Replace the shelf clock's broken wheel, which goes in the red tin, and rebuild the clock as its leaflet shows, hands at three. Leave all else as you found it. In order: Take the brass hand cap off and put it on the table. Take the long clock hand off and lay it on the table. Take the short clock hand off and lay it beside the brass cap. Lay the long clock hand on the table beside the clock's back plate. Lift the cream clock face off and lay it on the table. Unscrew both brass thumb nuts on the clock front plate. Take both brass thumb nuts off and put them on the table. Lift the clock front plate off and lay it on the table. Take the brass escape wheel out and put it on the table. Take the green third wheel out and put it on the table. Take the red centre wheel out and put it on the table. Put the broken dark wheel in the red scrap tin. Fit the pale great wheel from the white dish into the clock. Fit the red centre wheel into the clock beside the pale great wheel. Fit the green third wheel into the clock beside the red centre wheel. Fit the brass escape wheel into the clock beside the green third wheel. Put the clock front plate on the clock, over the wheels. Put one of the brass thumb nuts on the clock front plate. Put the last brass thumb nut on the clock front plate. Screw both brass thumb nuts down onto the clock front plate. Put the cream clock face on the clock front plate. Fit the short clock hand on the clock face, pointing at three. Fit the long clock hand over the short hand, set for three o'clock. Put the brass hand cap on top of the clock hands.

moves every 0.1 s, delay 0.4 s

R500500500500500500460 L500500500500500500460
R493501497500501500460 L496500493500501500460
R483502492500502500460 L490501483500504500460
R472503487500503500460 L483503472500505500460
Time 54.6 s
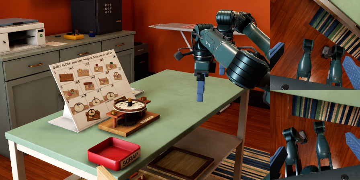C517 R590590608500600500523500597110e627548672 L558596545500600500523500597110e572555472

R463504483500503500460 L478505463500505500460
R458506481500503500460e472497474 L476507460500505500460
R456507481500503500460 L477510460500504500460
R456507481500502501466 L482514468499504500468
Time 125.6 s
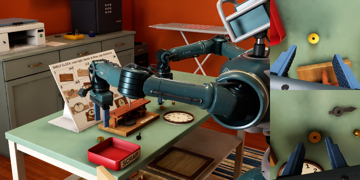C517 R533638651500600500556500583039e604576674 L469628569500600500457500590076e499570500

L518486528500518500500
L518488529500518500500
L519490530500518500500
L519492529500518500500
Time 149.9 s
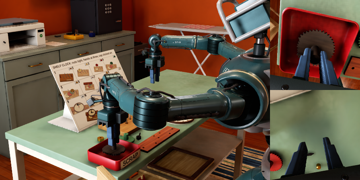C517 R526626692500600500563500578030e598575672 L481638528500600500560500580017e510579459

hold
L500501500500500499514
hold
L500501500500500500500
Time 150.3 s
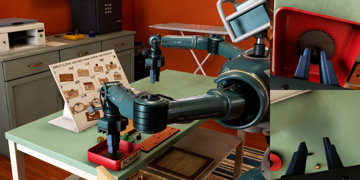C517 R526626692500600500563500578030e598575672 L481641528500600500560500580017e509580459

hold
L500494500
L500483500
L500476500e502488499
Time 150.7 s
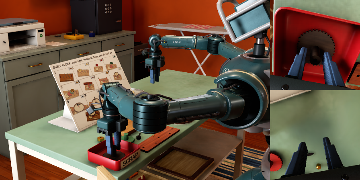C517 R526626692500600500563500578030e598575672 L481642528500600500560500580031e509580459

L500475500e501488501
L500481500
L500491500
hold
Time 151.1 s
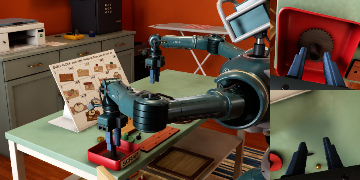C517 R526626692500600500563500578030e598575672 L481635528500600500560500580031e510578459

hold
hold
hold
B499499501
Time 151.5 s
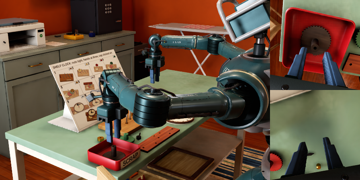C517 R526626692500600500563500578030e598575672 L481630528500600500560500580031e510576459

R502500501 B499499502
R503500502 B499499504
R503500502500501500500 B499499505
R504500502 B499498506
R505500503500502500500 B499498507
R506500504500502500500 B499497508
R506500503500502500500 B498497509
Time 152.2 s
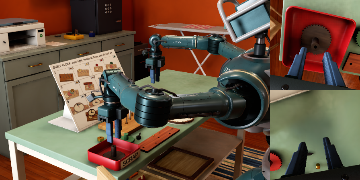C517 R526626692500600500563500578030e599575672 L482630527500600500559500581031e511576458

R507500504500502500500 B498497510
R508500505500502500500 B498497511
R509500505500502500500 B498496512
R510500505500503500500 B498495513
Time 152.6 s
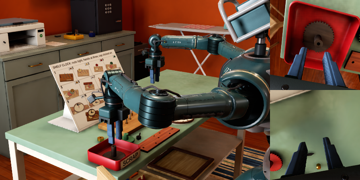C517 R526626692500600500563500578030e599575674 L483630525500600500557500582031e515576456

R510500506500503500500 B497495514
R511500506500503500500 B497495515
R512499506500503500500 B497495516
R512500507500503500500 B497495516
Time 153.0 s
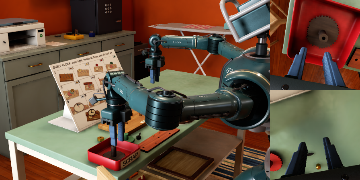C517 R526626692500600500563500578030e600575676 L486630521500600500554500584031e520576454

R512500507500504500500 B497495517
R513500508500504500500 B497494518
R514500508500504500500 B496494520
R514500508500504500500 B496493520
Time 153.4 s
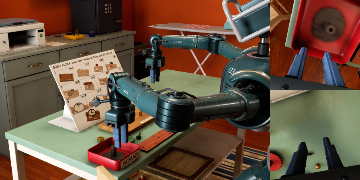C517 R527626692500600500563500578030e600575679 L490630516500600500550500587031e526576451

R515499508500504500500 L500500500 B496493520
R515500508500504500500 B496493521
R516500508500504500500 B496493522
R516500509500504500500 B496493522
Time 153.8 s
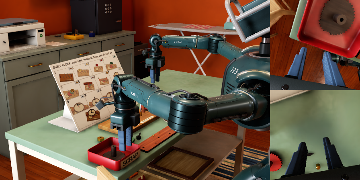C517 R527626692500600500563500578030e601576682 L494630512500600500545500589031e535576448

R516500510500505499500e513499504 B496493523
R516500509500505499500e515499504 B496493523
R517500509500505500500e516501505 B496492524
R518500510500505500500e517503505 B496492524
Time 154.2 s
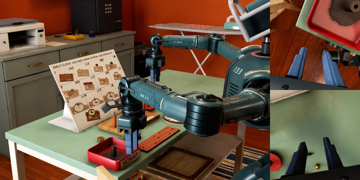C517 R527626692500600500563500578030e601577685 L499630506500600500539500592031e544576445

R518500509500504500500e517501504 B495492524
R517500509500505500500e517502504 B495492524
R517499510500505500500 B496492524
R518500510499505500500 B496492525
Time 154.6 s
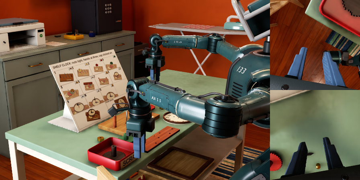C517 R527626692500600500563500578030e601577688 L505630500500600500533500595031e555576442

R517500509499505500500 B495492525
R518499510500505500500 B495492525
R518500510500505500500 B496492524
R517501510500505499500 B496492524
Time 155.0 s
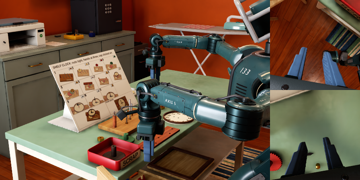C517 R527626692500600500563500578030e601578692 L512630494500600500525500597031e566577440

R517500510500505499500 B495493524
R517499509500505500500 B495493524
R517499509500504500500 B496492524
R517500509500504500500 B496492524
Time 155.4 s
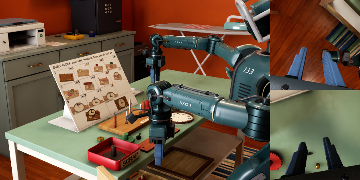C517 R527626692500600500563500577030e601581695 L520630489500600500518500598031e578577439

R517501509500505500500 B496492523
R516500509500505500500 B496493522
R515500509500504500500 B496493522
R515500509500504500500 B496493522
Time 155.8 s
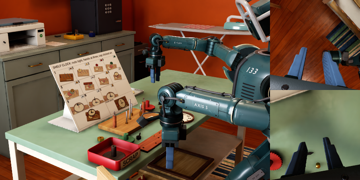C517 R527626692500600500563500578030e600583698 L527630484500600500511500599031e589577439

R515500509500504500500 B496493521
R515500508500504500500 B496493521
R514500507500504500500 B496494520
R514500507500504500500 B496494519
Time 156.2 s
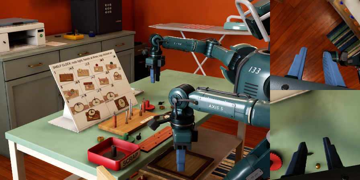C517 R527626692500600500563500578030e600586701 L535630480500600500504500600031e599577440

R513500507500504499500 B497494518
R512500508500504499500 B497494518
R512500507500503500500 B497495517
R512499506500503500500 B497495516
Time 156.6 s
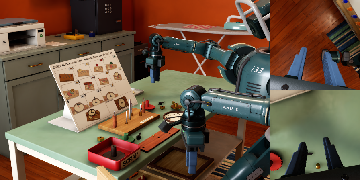C517 R527626692500600500563500578030e599589703 L543630477500600500497500600031e609577441

R511500506500503500500 B497495515
R509501506500503500500 B497495514
R509500505500503500500 B498496513
R508499504500502500500 B498496512
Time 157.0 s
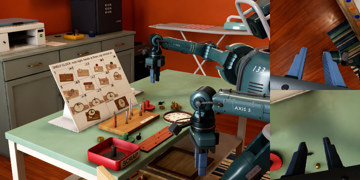C517 R527626692500600500563500578030e598591704 L548630475500600500492500600031e616577442

R508500504500502500500 B498497511
R508500505500502500500 B498497510
R506500504 B498497509
R505500503500502500500 B499497508
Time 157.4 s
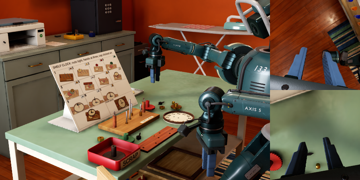C517 R526626692500600500563500578030e597592705 L553630474500600500488500599031e622577444

R505500503 B499498506
R504500502 B499498505
R503500502500501500500 B499499505
R502500501 B499499504
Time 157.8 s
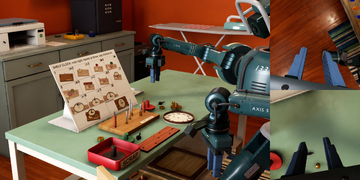C517 R526626692500600500563500578030e597594706 L557630473500600500485500599031e626577445

R501500500
hold
hold
R500500500
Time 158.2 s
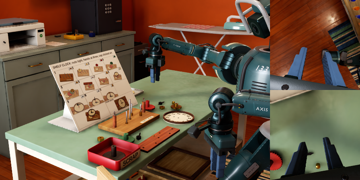C517 R526626692500600500563501578030e597594706 L558630473500600500483500599031e629577445

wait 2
R489498505
R477496511
R467495517500499500500
R461495520
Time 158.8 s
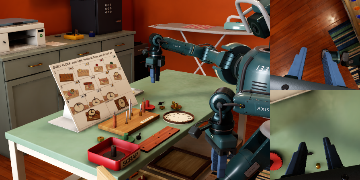C517 R527626692500600500563500578030e597594706 L559630473500600500483500599031e629577446

R458496521
R457498522501499500500
R458500522
R460504520
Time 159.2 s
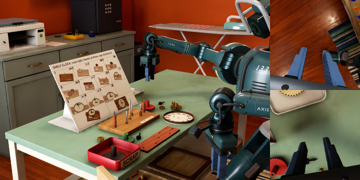C517 R513624699500600499562501578030e585589704 L559630473500600500483500599031e629577446

R470509515
R482512510
R492508505
hold
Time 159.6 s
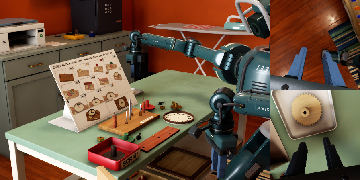C517 R495624708501600499562501579030e568583696 L559630473500600500483500599031e629577446

R499500500
R500500500501500500500
R500500500
hold
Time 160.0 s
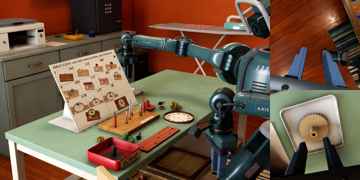C517 R490627710500600499561500579030e563582693 L559630473500600500483500599031e629577446

R500502500
R499510500
R499520500
R499525500
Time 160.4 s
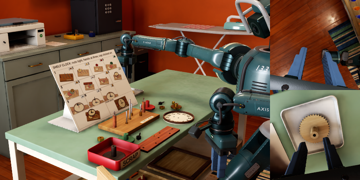C517 R490627710500600500561500579030e563582693 L559630473500600500483500599031e629577446

R500524500
R500519500
R500514500
R500507500
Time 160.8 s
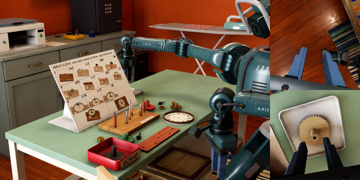C517 R490633710500600500562500579030e563584693 L559630473500600500483500599031e629577446

hold
R500500500
hold
R500500500500500500469
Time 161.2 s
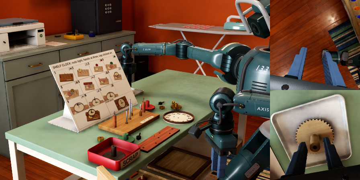C517 R490641710500600500562500579030e563585693 L559630473500600500483500599031e629577446

hold
hold
hold
hold
hold
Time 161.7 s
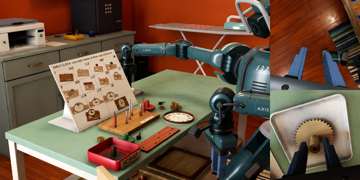C517 R490641710500600500562500579019e563585693 L559630473500600500483500599031e629577446

R500498500
R500488500
R501477499
R510472495
R521471489
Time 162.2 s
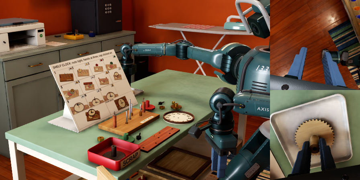C517 R490641710500600500562500579016e563585693 L559630473500600500483500599031e629577446

R531475484
R538481480499501500500
R543487478
R544491478
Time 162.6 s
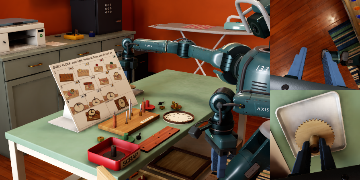C517 R494629708500600501561500579016e568584697 L559630473500600500483500599031e629577446

R543496478e533515509
R540501479e530518506
R531507484499501499500e524513504
R519511490
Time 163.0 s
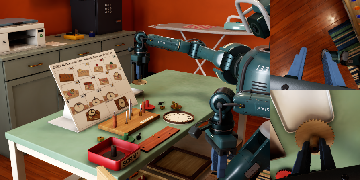C517 R512623699499600501562500578016e585588704 L559630473500600500483500599031e629577446

R509510495
R503504498
hold
hold
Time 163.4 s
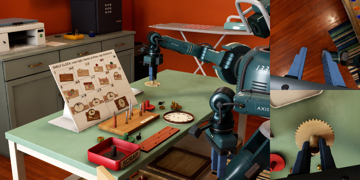C517 R526626692500600500563500578016e596594706 L559630473500600500483500599031e629576446

hold
R499500500
R498500499 B500501498
R498500499500499500500 B501501497
R497499498 B501501496
R496500498500499500500 B501501495
R496500498500499500500 B501502494
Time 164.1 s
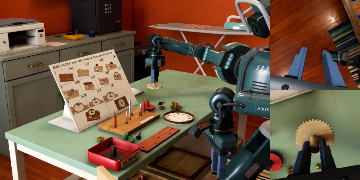C517 R526626692500600500563500578016e596594706 L558630473500600500483500599031e628577445

R495500497500498500500 B501503493
R494500496500498500500 B502503491
R493500496500498500500 B502503490
R492500496500498500500 B502503489
